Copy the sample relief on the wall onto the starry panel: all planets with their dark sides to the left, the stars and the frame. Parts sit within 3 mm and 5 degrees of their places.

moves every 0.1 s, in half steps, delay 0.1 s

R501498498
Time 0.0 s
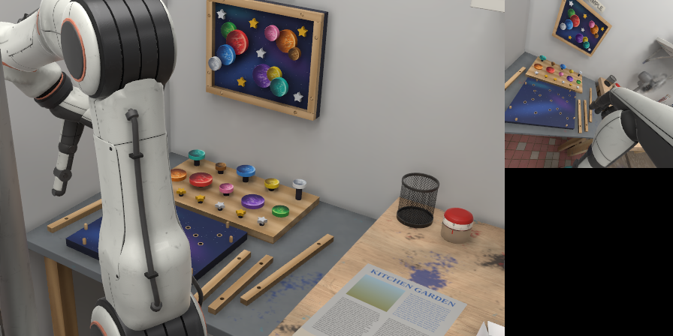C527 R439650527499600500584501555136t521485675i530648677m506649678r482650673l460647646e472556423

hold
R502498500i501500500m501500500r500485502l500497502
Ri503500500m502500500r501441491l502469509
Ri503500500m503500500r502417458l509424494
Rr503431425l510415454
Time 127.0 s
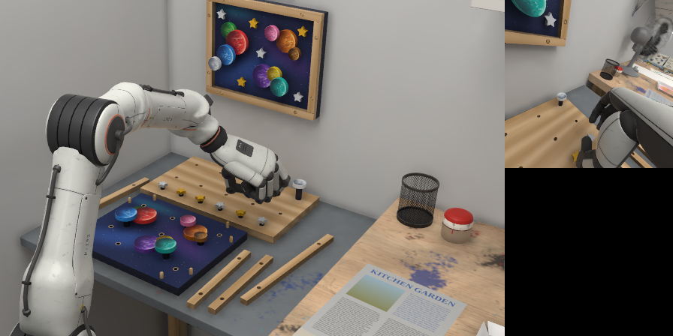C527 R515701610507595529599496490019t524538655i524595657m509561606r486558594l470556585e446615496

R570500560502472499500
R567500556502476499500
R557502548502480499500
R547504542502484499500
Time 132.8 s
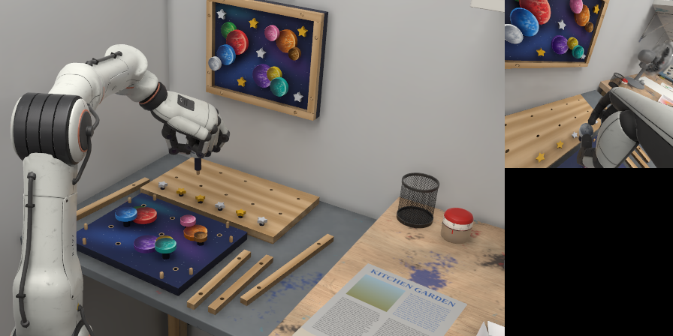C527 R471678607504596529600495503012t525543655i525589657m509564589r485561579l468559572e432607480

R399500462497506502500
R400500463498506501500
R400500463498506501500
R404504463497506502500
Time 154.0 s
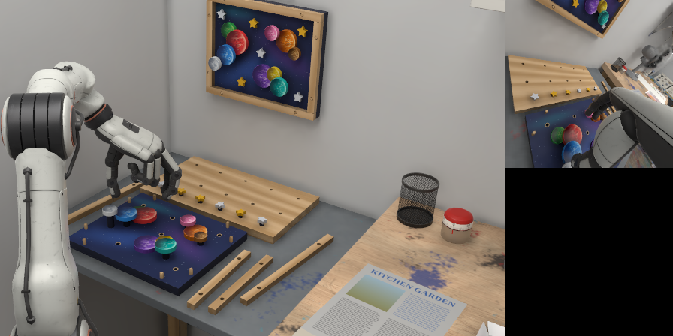C527 R448695599499600498599501515085t522514677i533618678m509621678r486557594l470556584e428611489

R576504554503462500500t500508500i500488500m500488500
R572512552504466499500t500509500i500488500m500488500
R569520552504472499500t500509500i500487500m500488500
R561528545504478499500t500510500i500487500m500488500
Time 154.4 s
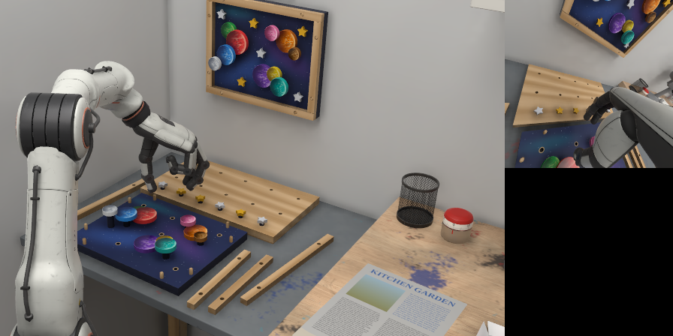C527 R462697610499600498592501538062t522523677i533605678m509608678r486557594l470556584e432612492

R549528534504484499500t500511500i500487500m500488500
R533524523504490499500t500511500i500494500m500488500
R521516512504494499500t500512500i500496500m500495500
R508508504t500501499i500498499
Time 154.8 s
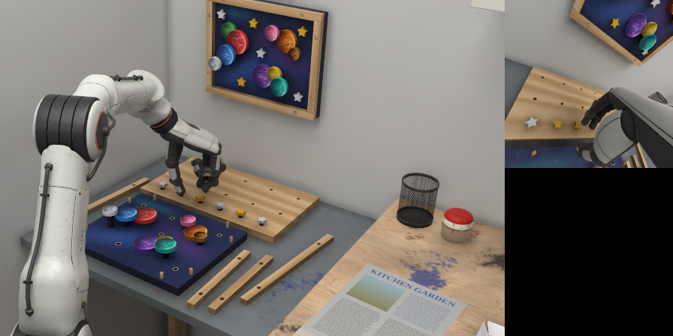C527 R473703618499600498587501550034t522536677i533590678m509592678r486557594l470556584e436615498

Rt500504498i500496499m500497499r500500498l500500499
Rt500502500i500499500m500498500r500500499l500499500
Rt500504500i500499500m500499500
Rt500509498i500497499m500497498r500500497l500500498
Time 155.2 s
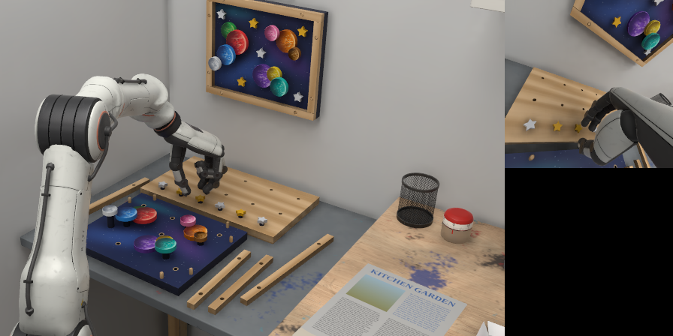C527 R474704619500600500586500551024t522542676i533587678m509588678r486557593l470556584e437615498

Rt500501500i500501500m501500500r500500501l500500501
R502498499t500502500i500499500m500499500r500500501l501500500
R503502505t500505499i500498499m500497499r500501498l501501498
R507510513t500499501i500501501m500501501r500500501l501500501
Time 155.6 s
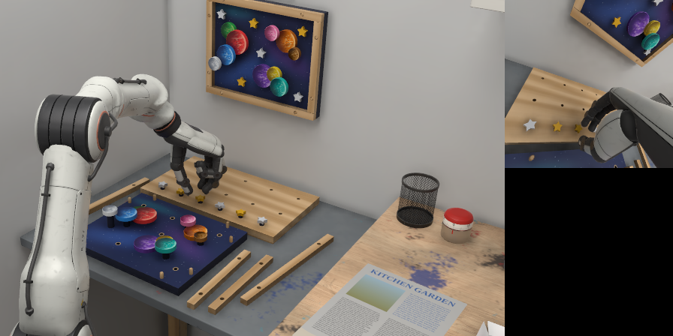C527 R474704619500600500586500551020t522546676i533587678m509587677r486557593l469555584e437615498

R507518517i500503501m500502501
R508522519
R505522511
R503522500t500501500i500499500m500499500
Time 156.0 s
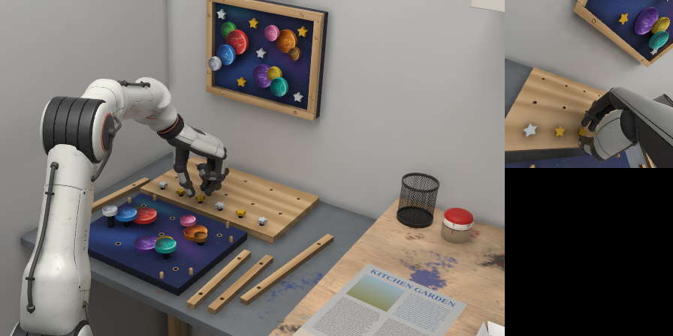C527 R476708623500600500586500551021t521546677i533588678m509588678r486557594l470555585e438618502

R500518497
R500514497
hold
hold
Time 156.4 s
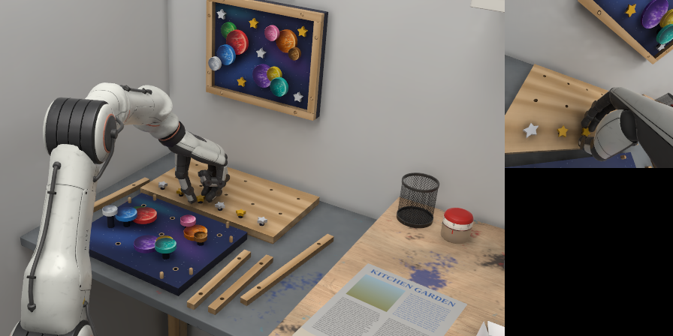C527 R476713624500600500586500551019t522546677i533587678m509587678r486557594l470555585e438618504

hold
Rt500503500i500497500m500497500
Rt500505500i500494500m500495500
Rt500505500m500495500
Rt500501500i500499500m500499500
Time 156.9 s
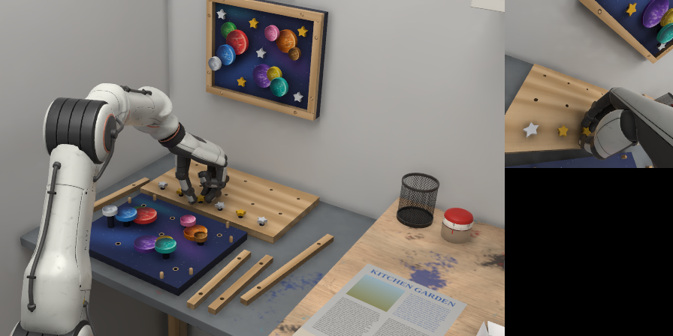C527 R476713624500600500586500551015t522548677i533585678m509585678r486557594l470555585e438618504

Rt500506498i500498499m500498499r500500499l500500499
Rt501511497i499496498m500496498r500500496l500500496
Rt501514496i499493498m500494497l501500496
Rt501512496i499493498r500500496l501501496
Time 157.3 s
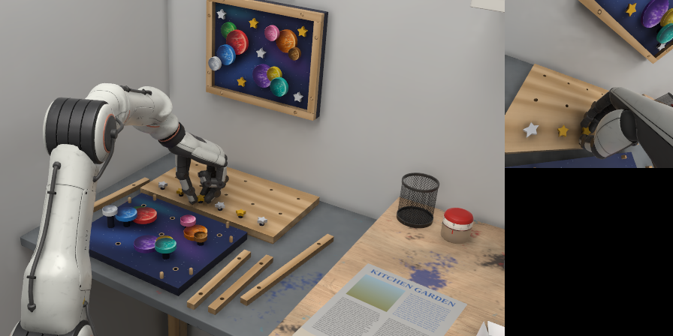C527 R476713624500600500586500551013t521550677i534584678m509584678r486557593l470555583e438618504

Rt501513496i499492497m499494497r500500496l501501496
Rr500500496
Ri498493498r500501496l501501497
R500492497r500501496l500501497
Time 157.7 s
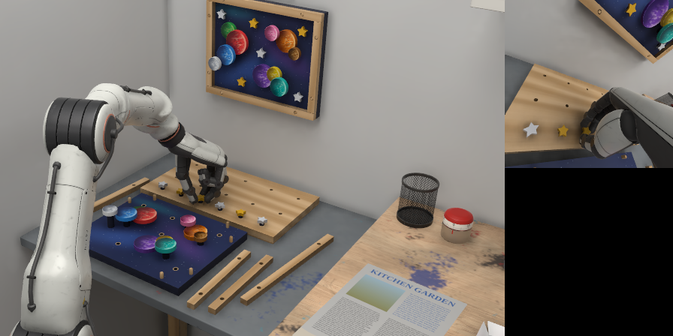C527 R476713624500600500586500551011t521551676i534583678m508583677r486557587l470556578e438618504

R500488497
R500480497r499501496l500501497
R500478497
R500476497
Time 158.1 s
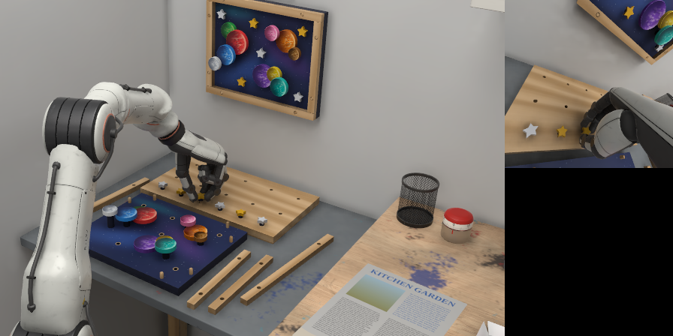C527 R476711623500600500586500551011t521551676i534583678m508583677r486558583l470557575e438618503

R499478496i499492497m500495498r500502498l500501498
R487474482500498500500
R472468464500496500500
R452460443500492500500t502513496r499502499
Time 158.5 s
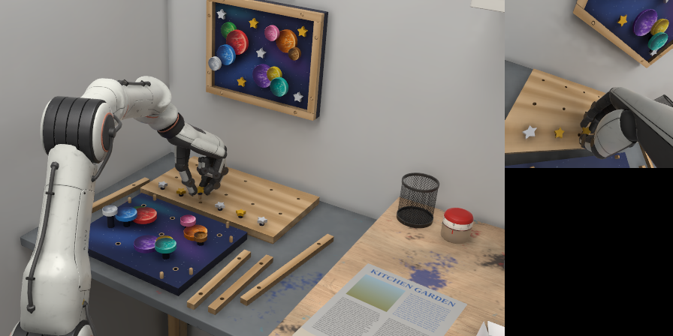C527 R475706622500600500586500551011t521551676i534583678m508583677r486560580l469559572e437617501

R440458427500488500500
R433464420498486501500
R431472417498482501500
R429482415498478501500
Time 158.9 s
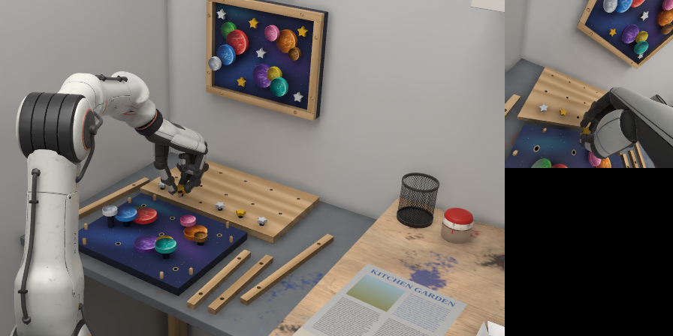C527 R463698608500600501582499558011t521551676i534583678m508583677r485561579l469559572e433609484

R430490412498476501500
R430498412497474502500
R431504417497474502500
R435516423497474502500
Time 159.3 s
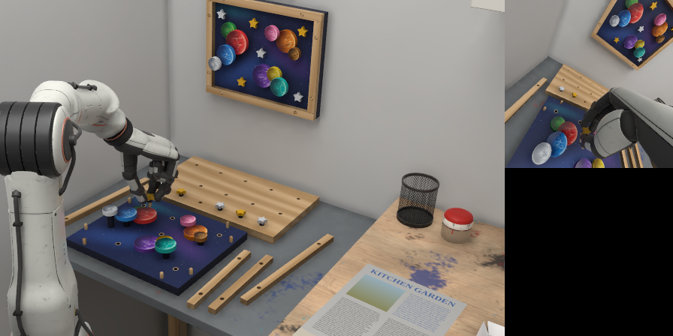C527 R447696590501600501570499571011t521551676i534583678m508583677r485561579l469559572e431604462

R445528434497476502500
R460544450497480502500
R474550467497484502500
R488542484
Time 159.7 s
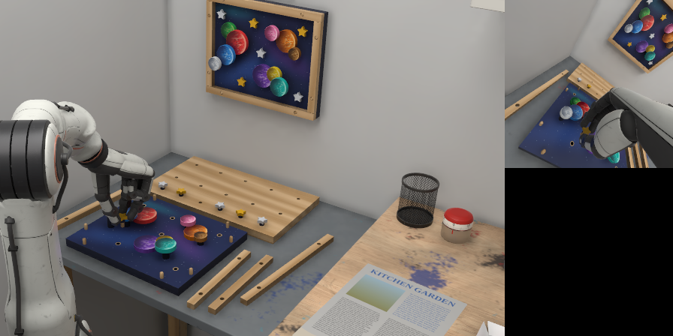C527 R435703575501600501556499583011t521551676i534583678m508583677r485561579l469559572e433604448

R495526493500496503500
R500514497
hold
hold
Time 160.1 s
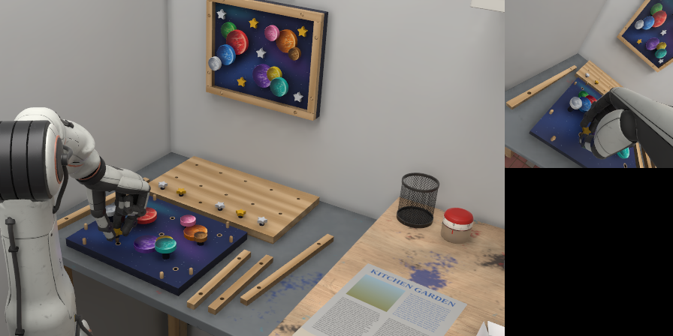C527 R433708574500600500553500585011t521551676i534583678m508583677r485561579l469559572e432604448

hold
R500496500
R500494500500502500500
R501498502
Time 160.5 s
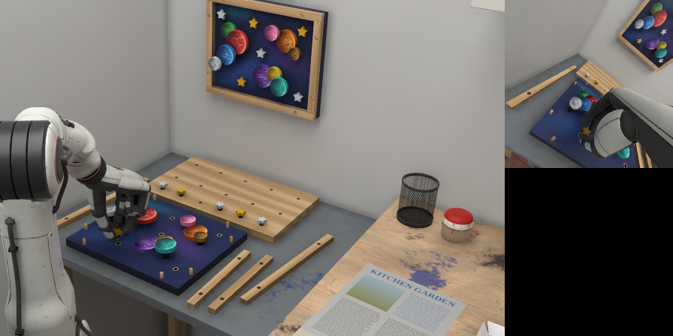C527 R433708574500600500553500585011t521551676i534583678m508583677r485561579l469559572e432604448

R503504500
R502508499
R500506497
R500506497
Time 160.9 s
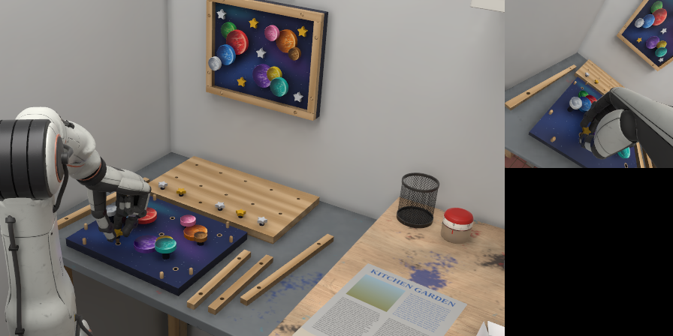C527 R434709574500600500554500584011t521551676i534583678m508583677r485561579l469559572e432604449

R502504499
R500506500
R500506500
R500508497t503513496i498491497
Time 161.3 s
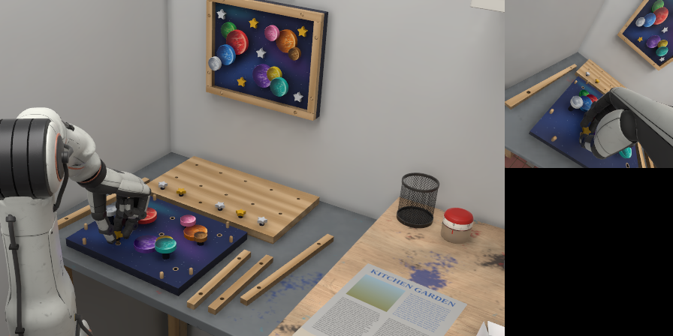C527 R433710574500600500554500584011t521551676i534583678m508583677r485561579l469559572e432604450

R500508497
R502508499
R502508499
R502506499
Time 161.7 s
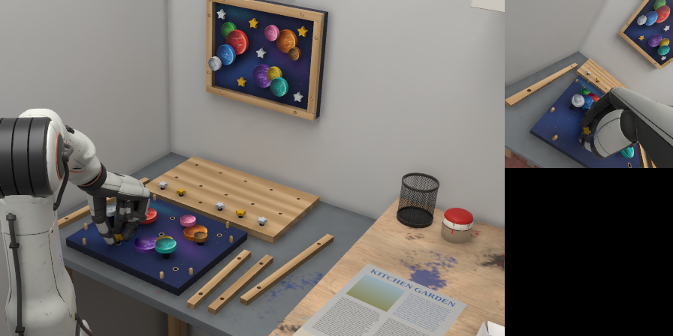C527 R434712574500600500554500584011t522550676i534583678m508583677r485561579l469559572e432604451

hold
hold
Rt502510497i498493498m500496499
Rt501504499i499497499m500499500
R500498500t500499500i500501500m500501500
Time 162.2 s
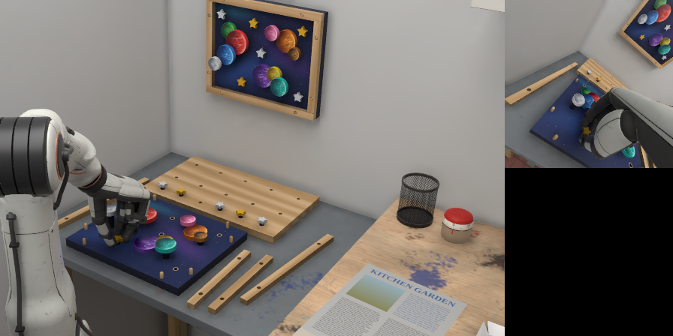C527 R434713574500600500554500584011t522550677i534583678m508583678r485561579l469559572e432604451

Rt500499500
Rt500499500i500502500m500502500
R500498497t500498500i500502500m500503500
Ri500502500
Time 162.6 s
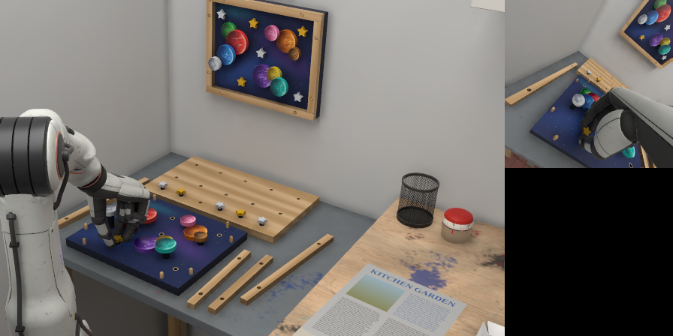C527 R434713574500600500554500584015t522548677i534585678m508584678r485561579l469559572e432604451

Rt500498500i500502500r500500501l500500501
Rt500498500r500499502l500499502
Rt500497500i500503500m500502500r501497508l500497507
Rr501498505l500498505
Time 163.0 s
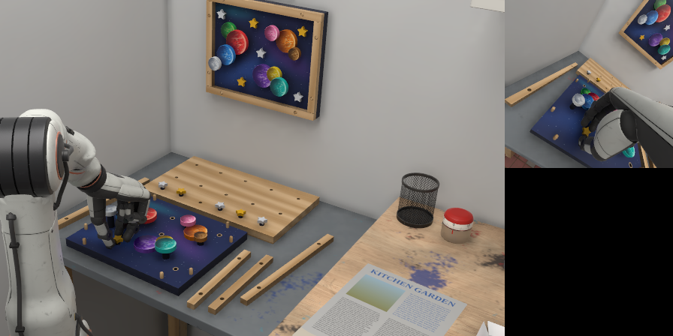C527 R433713574500600500554500584020t521546677i534587678m508587678r486561581l468559573e432604451

Ri499501500r501496506l501498508
Rr500497505
R502494499l501499505
R502486499r499500503
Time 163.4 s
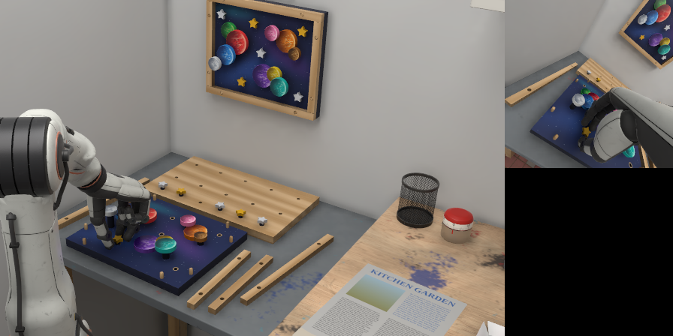C527 R433713574500600500554500584024t521544677i533589678m508589678r487556590l469555582e432604451

R500480500r500501502l501500502
R502476499r500501502
R505466504r500501502
R509456513t500501500i500499500
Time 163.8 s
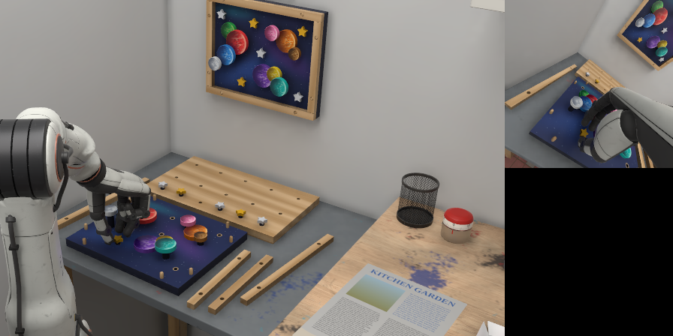C527 R433709574500600500554500584024t521544677i533589678m508589678r486556592l470555585e432604449

R522452538500498500500
R538458564500496500500
R550472580500496500500
R552486586500496500500
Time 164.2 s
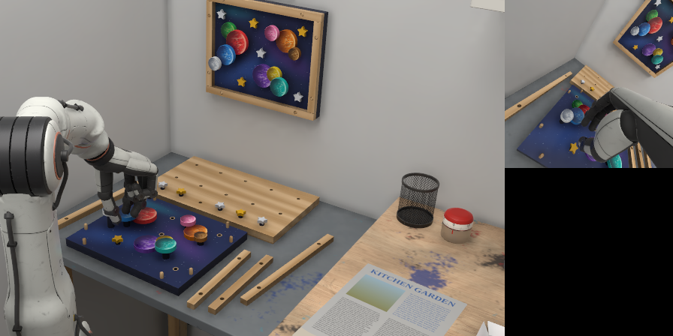C527 R438700582500600500552500585022t521545677i533588678m508589678r486557593l470555585e432604453

R553496588500496500500
R553500588503496500500
R552502583504496499500
R549504578
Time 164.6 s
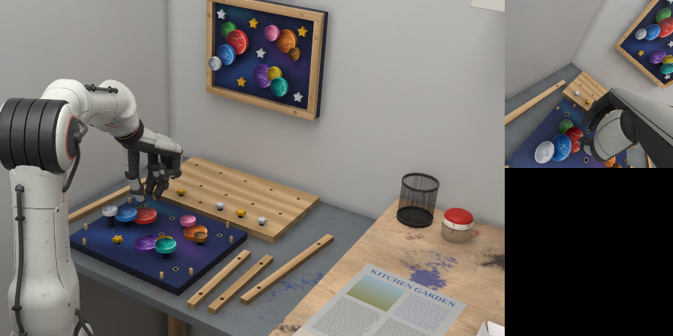C527 R450698604499600498549502587022t521545677i533588678m508589678r486557593l470555585e433606476

R545510573504498499500
R543514567
R537518559503498498500
R529518548
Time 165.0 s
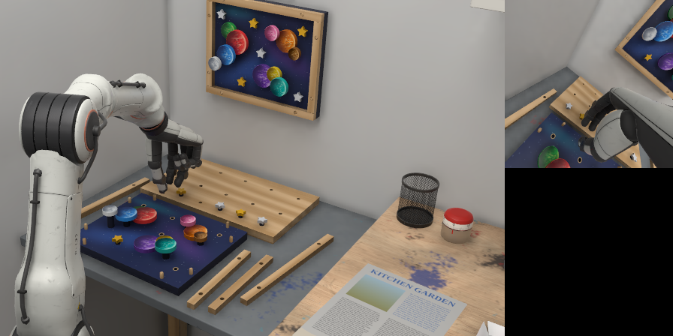C527 R459700618499600499548502588022t521545677i533588678m508589678r486557593l470555585e436610487

R520514532
R514510520
hold
R503500500503500500500
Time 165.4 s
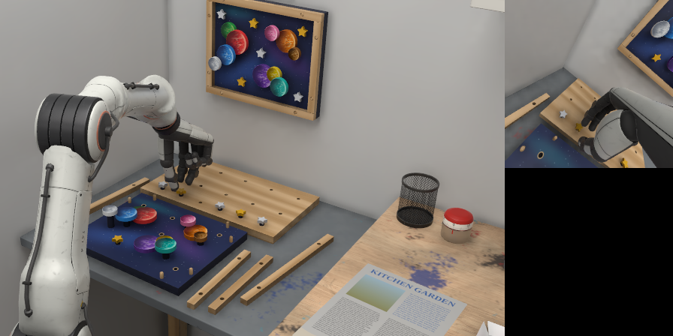C527 R464704626500600499547501588022t521545677i533588678m508589678r486557593l470555585e438614496

hold
R500498497
hold
hold
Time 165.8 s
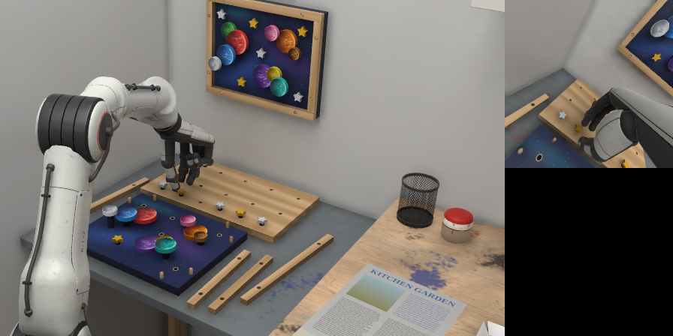C527 R464704626500600500547500588022t521545677i533588678m508589678r486557593l470555585e438614496

hold
R499498498
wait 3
R501502504
R499508513
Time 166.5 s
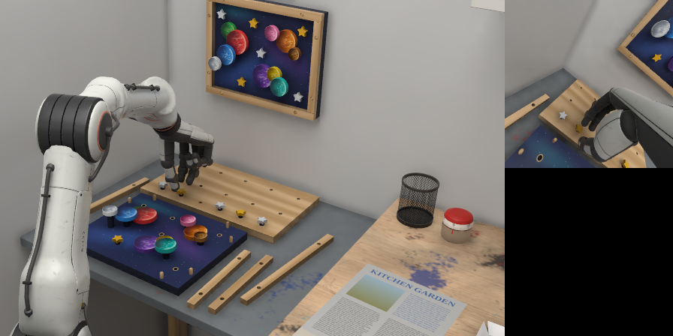C527 R464704627500600500547500588022t521545677i533588678m508589678r486557593l470555585e438614496

R498518518
R498522518
R498524511
R500520503t500501500i500499500m501498500
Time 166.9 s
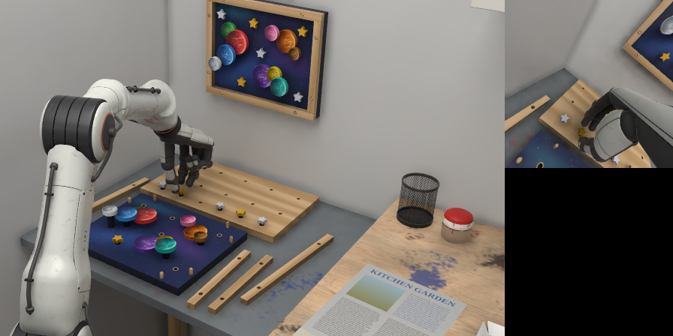C527 R463708631500600500547501588022t521545677i533588678m508589678r486557593l470555585e438616500

R500516497t500503499i500498499m500499499l500500499
R502512496t500501500i500499500m500499500l500500499
Rt500503499i500498499
R500500497t500507498i500497499m500497499r500501497l501501497
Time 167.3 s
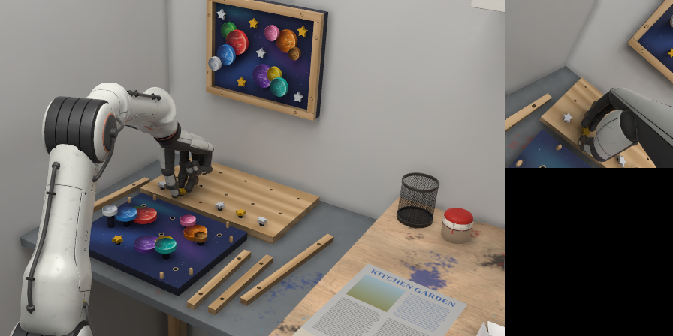C527 R463712631500600500547500588019t522546676i533587678m509588677r486557593l470555584e438617501

Rt501511497i499495498m500495498r500500496l501501496
Rt500497501i500498501m500496501r500500501l500500501
Rt500498501i500501501m500501501
Rt500503499i500499499m500499499r499501500l500500501
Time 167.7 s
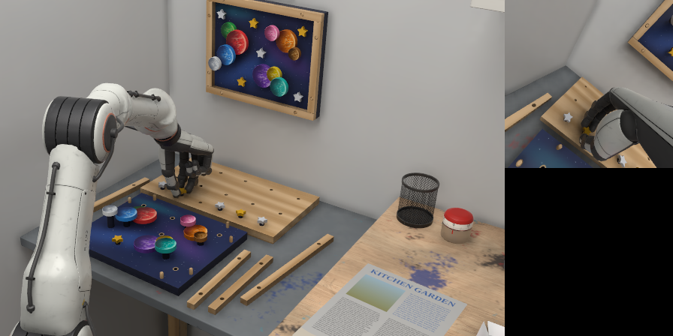C527 R463712631500600500547500588014t522550675i533584677m509585677r486557591l470556582e438617502

Rt501511497i499497498m500498498r500500496l501501496
Rt501509497m500496498r500500496
Rt500508498i499496499r500500496l501501496
Rm500496498r500500496l501501497
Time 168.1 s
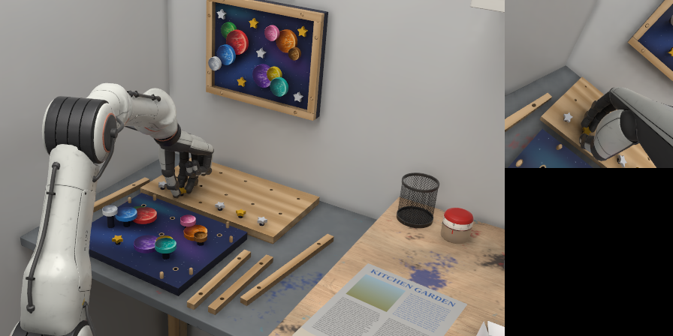C527 R463712631500600500547500588013t522551675i533585677m509585677r486557589l470557580e438617501

Rr500501496l500501497
R500496497r500501496l500501497
R500490497m500496499r500501496l500501497
R500484497
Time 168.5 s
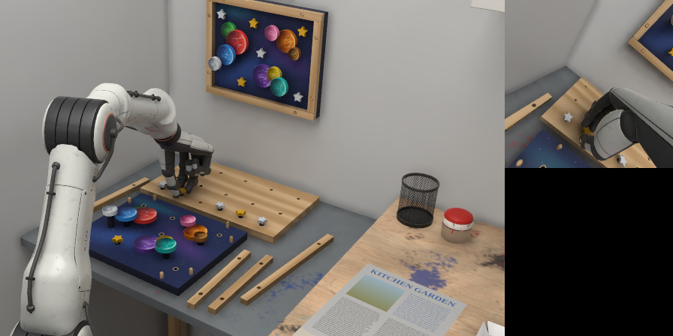C527 R463712631500600500547500588013t522551675i533584677m509585677r486558585l470558576e438617501

R502478499i500496499r499501497l500501497
R502476499
R502476499
R500480483t501508498m500495498r500502499
